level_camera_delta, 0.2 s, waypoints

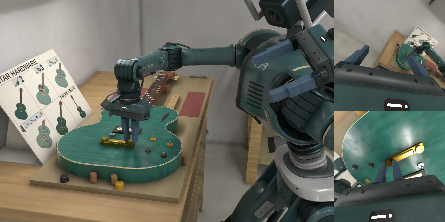R -106 513 999, 0 100 1, -90 0 44, 18. L 183 205 645, -88 46 8, -4 -24 97, 110. Base. Camera 616, 0 39 92, 100 -1 0

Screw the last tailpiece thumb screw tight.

R498500498500554501492 L500500499
